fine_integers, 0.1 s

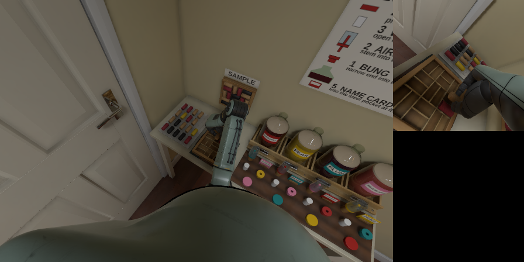R 605 102 56, 12 -26 -96, 21 95 -23, 7, tips 19 38 149, 21 74 150, 9 54 76, -14 51 67. Base. Head 21 55. Camera 97 26 802, 54 21 -82, 36 -93 0
60507,10213,5622,2929,29571,-3759,670,1909,3821,14890,2085,7447,15012,860,5355,7568,-1394,5122,6745,0,0,0,3715,9590

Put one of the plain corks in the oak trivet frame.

60415,10169,4814,2906,29574,-3856,0,2013,4695,14686,2192,6599,14828,858,5357,7557,-1420,5140,6725,13,0,1,3717,9590
